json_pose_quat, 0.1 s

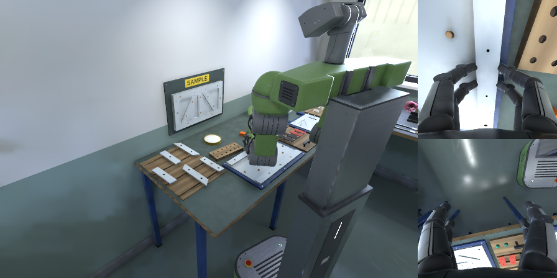R 149 -601 129, 0 0 -100, 0 100 0, 126, tips 18 -74 147, 18 74 147, -18 74 147, -18 -74 147. L 466 -78 29, -1 1 -100, 97 25 0, 34, tips 18 25 146, 18 -25 146, -18 -25 146, -18 25 146. Base. Camera -451 717 809, 76 -41 -51, -47 -88 0
{"right": {"position": [0.149, -0.601, 0.129], "rotation": [0.001, 0.000, -1.000, -0.001], "gripper": 0.126, "thumb": [0.018, -0.074, 0.147], "index": [0.018, 0.074, 0.147], "middle": [-0.018, 0.074, 0.147], "ring": [-0.018, -0.074, 0.147]}, "left": {"position": [0.466, -0.078, 0.029], "rotation": [0.004, -0.611, -0.792, -0.001], "gripper": 0.034, "thumb": [0.018, 0.025, 0.146], "index": [0.018, -0.025, 0.146], "middle": [-0.018, -0.025, 0.146], "ring": [-0.018, 0.025, 0.146]}, "base": [0.000, 0.000, 0.000]}

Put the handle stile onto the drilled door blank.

{"right": {"position": [0.150, -0.602, 0.129]}, "left": {"position": [0.465, -0.079, 0.028], "rotation": [0.002, -0.613, -0.790, -0.003], "gripper": 0.019, "thumb": [0.018, 0.007, 0.139], "index": [0.018, 0.001, 0.137], "middle": [-0.018, -0.001, 0.137], "ring": [-0.018, -0.001, 0.137]}}
